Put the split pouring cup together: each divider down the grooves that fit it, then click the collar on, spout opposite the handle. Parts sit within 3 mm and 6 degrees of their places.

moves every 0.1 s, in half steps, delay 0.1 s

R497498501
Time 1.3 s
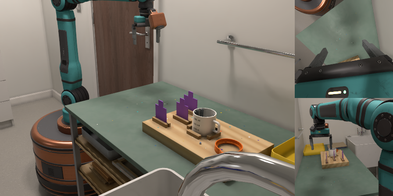C522 R500572615500600500592500538110

E499509
E498533
E496566
E494600
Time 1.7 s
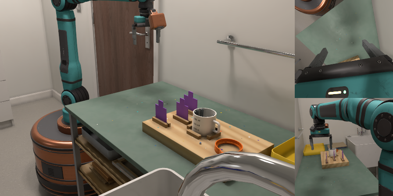C522 R500573615500600500592500538110

E492625
E492636
E492633
E493614
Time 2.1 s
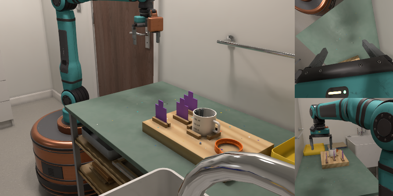C522 R500573615500600500592500538110

E495583
hold
hold
hold
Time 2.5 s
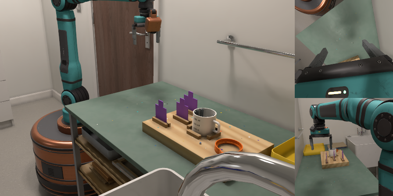C522 R500573615500600500592500538110

hold
hold
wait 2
B500499500
B502494500
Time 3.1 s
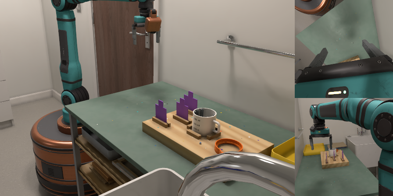C522 R500573614500600500592500538110

B505486500
B508477500
B511469500
B513462500
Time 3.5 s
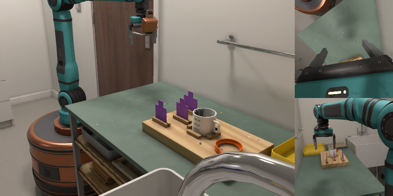C522 R493573608500600500592500538110

B516455500
B518449500
B519444500
B521440499
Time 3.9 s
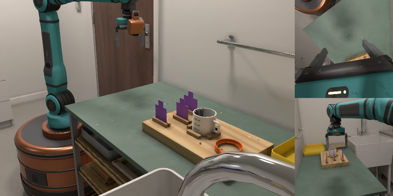C522 R476573593500600500592500538110

B522437499
B523434500
B523433500
B523433500
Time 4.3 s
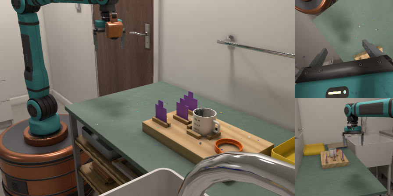C522 R454573574500600500593500538110

B523434500
B522435500
B521439499
B520443499
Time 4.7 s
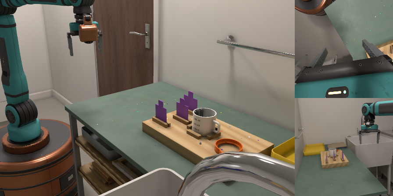C522 R429572552500600500593500538110

B519448500
B516454500
B514461500
B511468500
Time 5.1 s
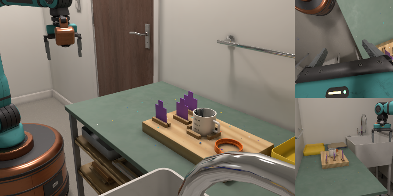C522 R415572540500600500593500538110

B508475500
B505483500
B503492500
hold
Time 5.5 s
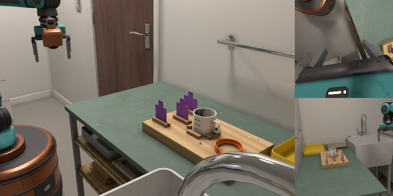C522 R409572534500600500593500538110

hold
hold
hold
hold
B502499502
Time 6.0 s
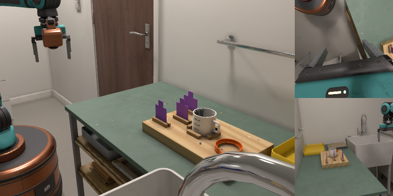C522 R409573535500600500593500538110

B507497505
B515495510
B522493515
B529491520
